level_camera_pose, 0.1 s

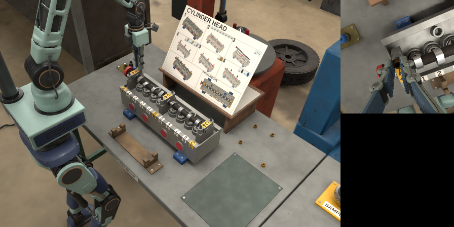R -136 901 1204, 0 100 0, 58 0 -82, 13. Base. Camera 1120, 0 71 70, 100 0 0
R466725551500600500558500418013 B500500500

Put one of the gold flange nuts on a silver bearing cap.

R466726551500600500558500418000
